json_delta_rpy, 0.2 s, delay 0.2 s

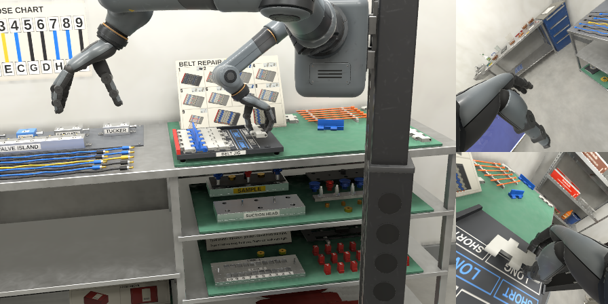R 288 -353 87, 0 -1 -100, -95 -32 1, 32, tips 16 23 123, 26 72 125, 6 72 124, -14 68 122. L 542 404 351, 0 0 -100, -92 -39 0, 96, tips 17 13 122, 29 -106 123, 6 -107 125, -18 -107 121. Base. Camera 38 1457 598, 19 -93 -31, -98 -18 -3

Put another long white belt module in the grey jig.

{"right": {"position": {"x": 14.0, "y": 5.7, "z": -10.8}, "grip": 0.18}}
